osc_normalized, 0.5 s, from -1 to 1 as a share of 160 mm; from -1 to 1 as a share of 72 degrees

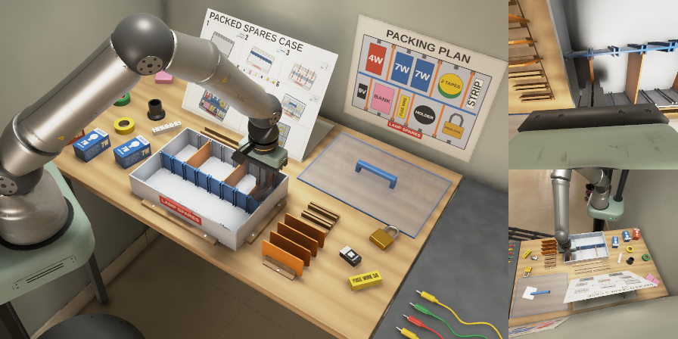R 546 -129 62, -1 0 -100, -36 93 0, 2. Base. Camera -4 -884 1016, 41 59 -70, 83 -56 1

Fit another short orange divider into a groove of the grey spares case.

[0.001, 0.001, -0.052, 0.000, -0.002, 0.000, 1.00, 0.000, 0.000, 0.000]
